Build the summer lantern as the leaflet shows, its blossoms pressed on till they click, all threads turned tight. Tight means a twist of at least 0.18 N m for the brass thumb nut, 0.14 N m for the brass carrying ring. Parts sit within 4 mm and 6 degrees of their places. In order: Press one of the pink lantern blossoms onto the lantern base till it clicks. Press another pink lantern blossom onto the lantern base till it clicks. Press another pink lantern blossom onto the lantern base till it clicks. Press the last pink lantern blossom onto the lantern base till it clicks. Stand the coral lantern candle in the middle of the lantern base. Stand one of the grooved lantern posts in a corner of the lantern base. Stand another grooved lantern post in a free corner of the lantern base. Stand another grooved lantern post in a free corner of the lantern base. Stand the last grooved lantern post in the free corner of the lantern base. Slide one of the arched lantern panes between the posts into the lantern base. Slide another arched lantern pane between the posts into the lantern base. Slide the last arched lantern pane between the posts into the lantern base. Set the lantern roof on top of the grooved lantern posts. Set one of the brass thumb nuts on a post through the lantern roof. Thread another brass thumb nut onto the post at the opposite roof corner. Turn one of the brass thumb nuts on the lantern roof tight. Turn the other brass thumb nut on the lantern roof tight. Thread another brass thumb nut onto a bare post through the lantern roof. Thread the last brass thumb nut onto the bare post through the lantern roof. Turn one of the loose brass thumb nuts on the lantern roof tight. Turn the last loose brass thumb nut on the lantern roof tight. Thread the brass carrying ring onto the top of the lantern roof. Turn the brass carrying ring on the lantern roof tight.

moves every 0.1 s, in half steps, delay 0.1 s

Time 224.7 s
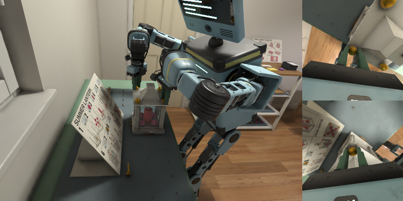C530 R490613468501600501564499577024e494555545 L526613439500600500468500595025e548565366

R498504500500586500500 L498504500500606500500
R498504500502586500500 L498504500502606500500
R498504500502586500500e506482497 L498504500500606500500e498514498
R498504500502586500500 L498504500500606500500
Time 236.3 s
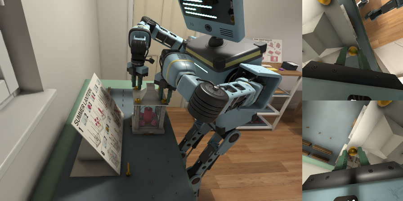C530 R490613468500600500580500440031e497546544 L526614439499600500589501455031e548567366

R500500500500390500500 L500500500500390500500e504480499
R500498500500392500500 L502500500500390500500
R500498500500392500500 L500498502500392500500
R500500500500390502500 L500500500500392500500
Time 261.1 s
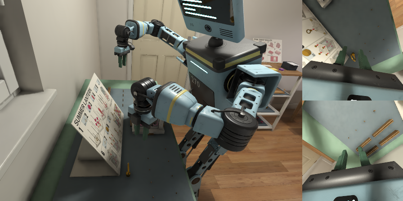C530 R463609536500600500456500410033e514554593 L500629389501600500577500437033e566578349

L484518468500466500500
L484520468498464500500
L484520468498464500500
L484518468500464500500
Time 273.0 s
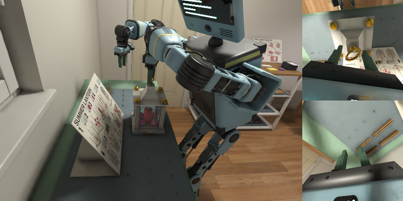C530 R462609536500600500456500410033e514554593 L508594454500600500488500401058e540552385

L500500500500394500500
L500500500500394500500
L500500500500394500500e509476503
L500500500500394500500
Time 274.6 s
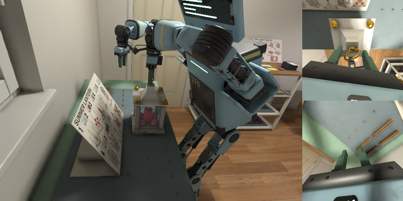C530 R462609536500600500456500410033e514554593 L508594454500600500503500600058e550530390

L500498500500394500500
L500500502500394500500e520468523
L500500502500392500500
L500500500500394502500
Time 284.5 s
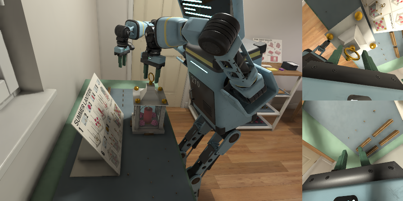C530 R463609536500600500456500410033e514554593 L508594454500600500417500556057e554523394

L500498500500398500500
L500500500500434500500
L500502500500476500500
hold
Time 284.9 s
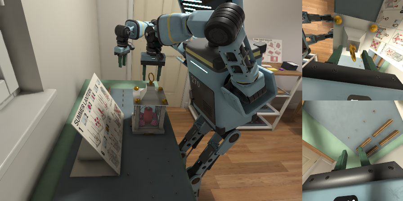C530 R463609536500600500456500410033e514554593 L508594454500600500400500490057e558517400

hold
L500498500500502500460
L500498500500502500460
L500500500500500500460
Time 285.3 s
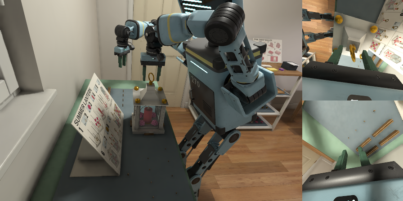C530 R463609536500600500456500410033e514554593 L508594454500600500401500489049e558517400

L500500500500500500460
L500500500500500500472
hold
hold
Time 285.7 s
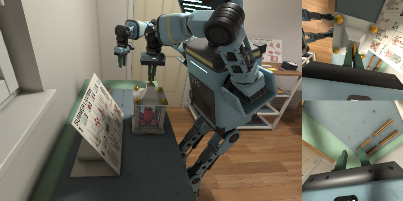C530 R463609536500600500456500410033e514554593 L508594454500600500401500489005e558517400

hold
L500500500500506500500
L500500500500542500500e476534468
L500500500500584500500e460558448
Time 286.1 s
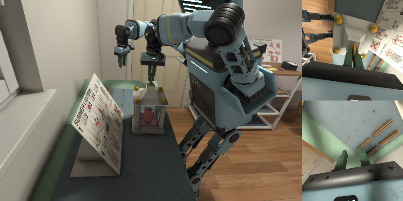C530 R463609536500600500456500410033e514554593 L508594454500600499400500495005e558517399

L500500498502604500500
L498500498502610500500
L498500498500610500500e480534481
L498500498500610500500
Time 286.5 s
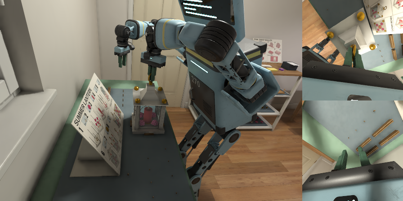C530 R463609536500600500456500410033e514553593 L508594454500600500425500567005e551528391

L496500499500608498500e483532487
L496500501500610498500
L496500501500610500500e484530491
L496500501500610498500
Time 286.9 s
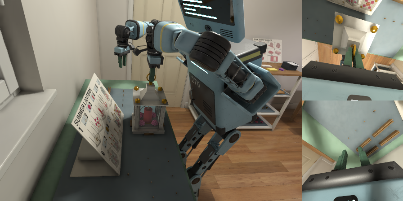C530 R463609536500600500456500410033e514554593 L509594453500600500499500600005e547535387

L494500501500610498500
L496500503500606498500e487526496
L496500503500580500500
L497500505500552500500
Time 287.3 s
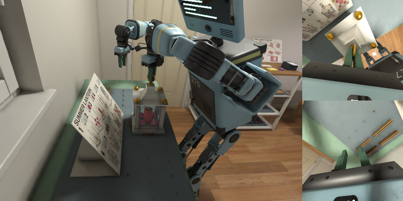C530 R463609536500600500456500410033e514554593 L508594453500600500570500572005e545542385

L497500505500538500500e499498504
L497500505500534500500
L497500505498534500500
L497500505498534500500
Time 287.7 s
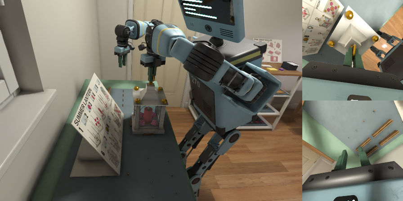C530 R463609536500600500456500410033e514554593 L508594453500600500588500548005e544543385

L497500505500552500500e494510501
L497500505500582498500
L499500504498602500500e489518506
L499500504498610500500
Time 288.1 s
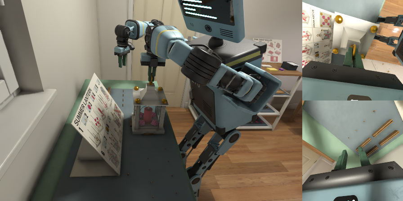C530 R463609536500600500456500410033e514554593 L508594453500600500600500501005e543546385

L499500504500594500500
L501500504500566500500
L501500504500544500500e497502505
L501500504500538500500
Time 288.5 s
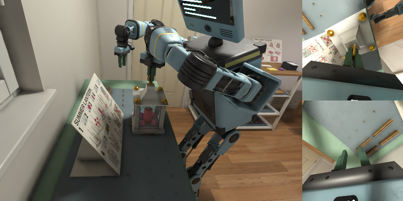C530 R462609536500600500456500410033e514554593 L508594453500600500583500444005e541551384

L501500504500538500500
L503500504500536500500
L503500504500552500500
L503500504500584500500e492516503
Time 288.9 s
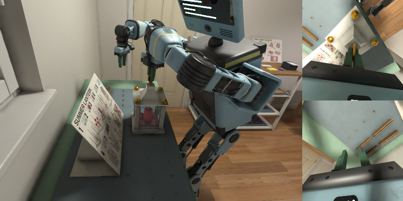C530 R462609536500600500456500410033e514554593 L508594453500600500563500423005e540552385

L503500504500604500500
L502500502500608500500e492518503
L502500502500610500500
L504500501500610500500e494514503
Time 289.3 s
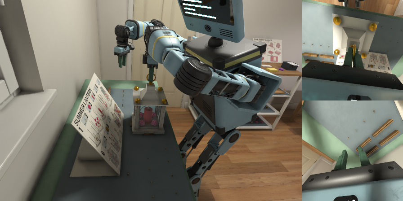C530 R462609536500600500456500410033e514554593 L507594454500600500492500400005e538556385

L504500499500594500500
L504500499500564500500
L504500497500544500500
L502500498500538500500
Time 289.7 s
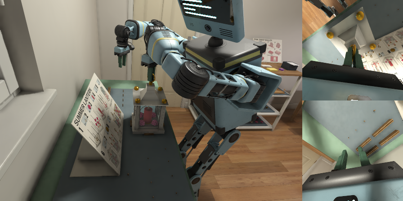C530 R462609536500600500456500410033e514554593 L508594454500600500437500422005e537559386

L502500498500538500500
L502500498500536500500
L502500498500528500500
hold
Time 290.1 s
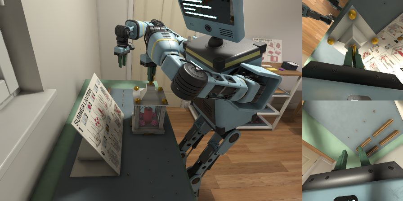C530 R462609536500600500456500410033e514554593 L508594454500600500418500442005e537561386

hold
hold
L500500500
hold
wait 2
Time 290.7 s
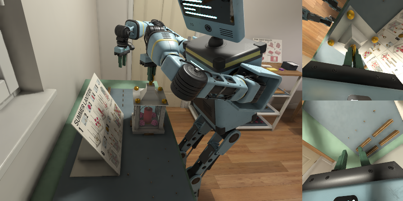C530 R463609536500600500456500410033e514554593 L508594454500600500416500445005e536561386

L502500498500492500540
L501500496500486500540e507486493
L502500498500482500540e509476494
L500498500500476500530
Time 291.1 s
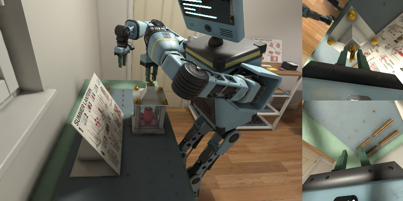C530 R462609536500600500456500410033e514554593 L508594454500600500420500439035e537560386

L500500502500448500500e506480499
L500500500500418500500
L500498500500404500500
L500498500500402500500e509478496
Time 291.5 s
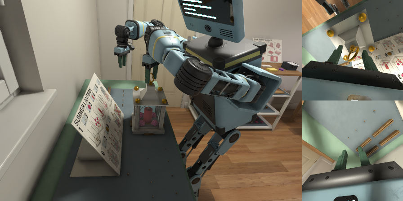C530 R462609536500600500456500410033e514554593 L508594454500600500456500410058e539556385

L500502500500402500500
L500500500500402500500
L500500500500400500500e508478501
L500498500500400500500
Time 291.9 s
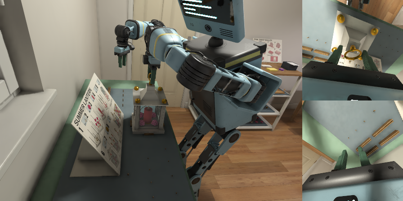C530 R463609536500600500456500410033e514554593 L508594454500600500529500404058e540552385

L500500500500402500500
L500500500500402500500e509476503
L500500500500402500500
L500500500498402500500
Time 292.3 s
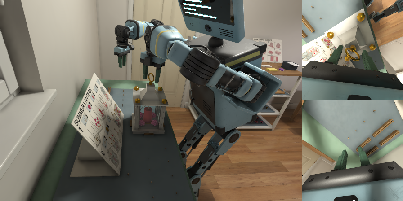C530 R462609536500600500456500410033e514554593 L508594454500600500591500459058e543545385

L500500502500402500500e509476506
L500498502500400500500
L500498500500400500500
L500500500500408502500
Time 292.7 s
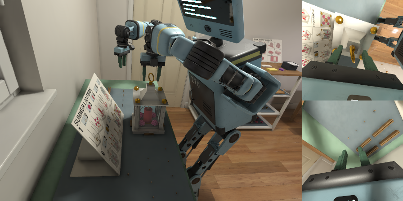C530 R463609536500600500456500410033e514554593 L508594454500600500595500532058e545540386

L500502500500444500500
L500500500500480500500
hold
hold
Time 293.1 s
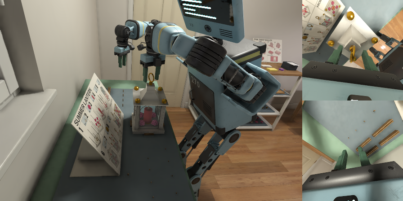C530 R462609536500600500456500410033e514554593 L508594454500600500583500555058e545539386

L500500498500502500460
L500500500500502500460
L500500500500500500460
L500500500500500500460
hold
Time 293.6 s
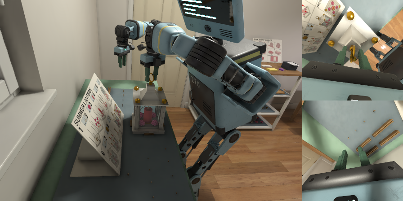C530 R463609536500600500456500410033e514554593 L508594454500600500584500555019e545539386

hold
hold
hold
L500500500500508500500
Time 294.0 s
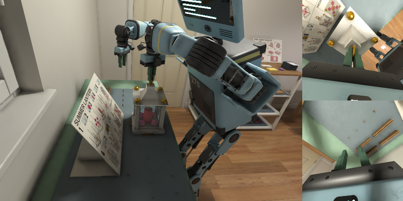C530 R463609536500600500456500410033e514554593 L508594454500600500584500555005e545539386

L500500500500544500500
L500500500500584500500
L500500500500602500500e489526494
L500500500500606500500
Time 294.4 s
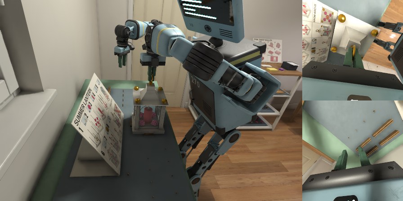C530 R463609536500600500456500410033e514554593 L508594454500600500599500515005e544543386

L500500500500606500500e490522500
L500500500500606498500
L498500500500606500500e490520502
L498500498500606500500
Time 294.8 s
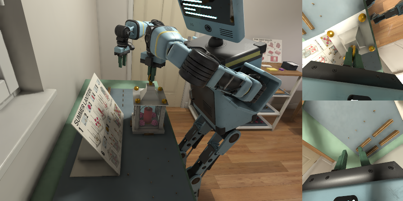C530 R463609536500600500456500410033e514554593 L508594454500600500573500431005e541549385

L498500498500606500500
L498500500500598500500e491520504
L498500500500562500500
hold
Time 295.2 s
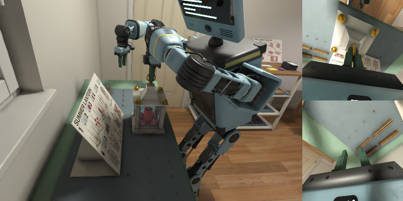C530 R463609536500600500456500410033e514554593 L508594454500600500518500402005e540553385

hold
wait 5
L500500500500500500521
hold
hold
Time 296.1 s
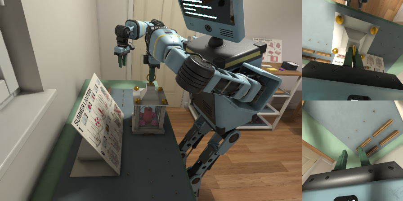C530 R463609536500600500456500410033e514554593 L508594454500600500514500401010e539553385

hold
L500492500
L500472500
L500448500e510464508
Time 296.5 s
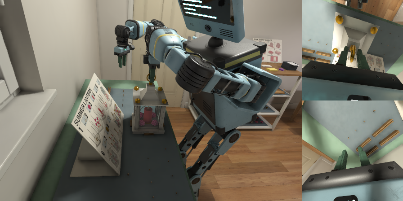C530 R463609536500600500456500410033e514554593 L508594454500600500514500401026e540553385

L502426500e519440513
Re502494500 L512420488e531434503
L531436460e548440471
Re498508502 L548468430e552472440
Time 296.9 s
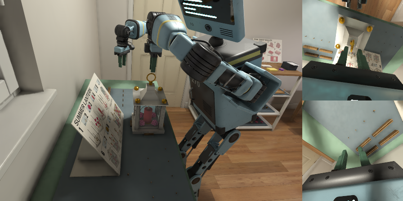C530 R463610536500600500456500410033e514553593 L510578452500600500514500401026e547540384

L558488418e555498421
L562514414e554520415
L562518414e560522418
L562516416e567524421
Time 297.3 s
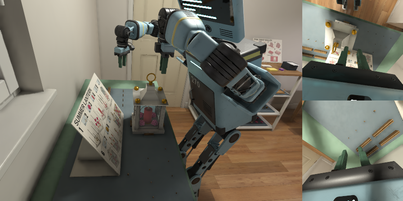C530 R463610536500600500456501410033e514554593 L521576436500600500514500401026e556540370

L562520418e568532427
L554514427e566526439
L541510444
L524506465
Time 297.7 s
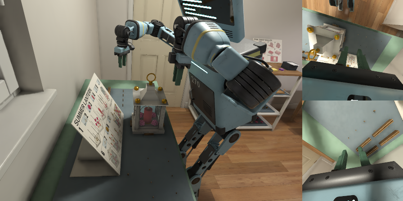C530 R463609536500600500456500410033e514554593 L534580418499600500514501401026e571546354

L510506486
L502500498
hold
L500500500
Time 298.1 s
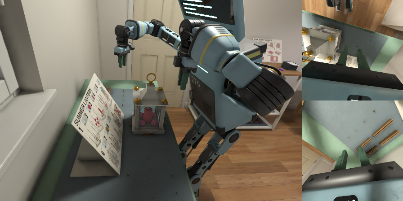C530 R462609536500600500456500410033e514554593 L537580414500600500514500401026e575548350

hold
hold
hold
hold
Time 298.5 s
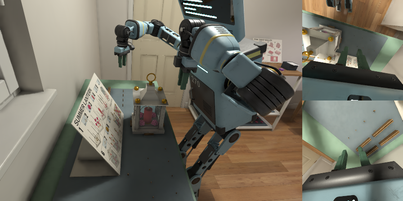C530 R463609536500600500456500410033e514554593 L537580414500600500514500401026e575548351

hold
hold
hold
hold
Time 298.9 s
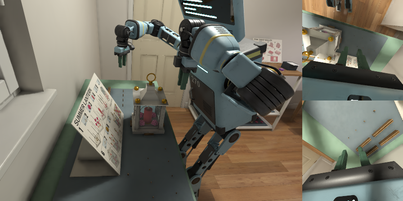C530 R463609536500600500456500410033e514554593 L537580414500600500514500401026e575548351

done
